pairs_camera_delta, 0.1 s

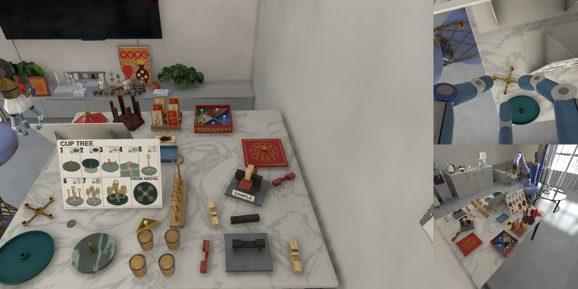R -740 -65 1158, 1 76 64, 77 41 -49, 38, tips 0 -27 146, 23 13 146, -23 14 146. Base. Camera 1027, 0 -77 -64

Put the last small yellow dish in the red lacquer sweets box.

position x=+1 y=+0 z=+0 grip=-1 thumb thumb_x=+0 thumb_y=+0 thumb_z=+0 index index_x=+0 index_y=+0 index_z=+0 middle middle_x=+1 middle_y=+0 middle_z=+0 | base forward=+2 left=-42 turn_left=+0.1
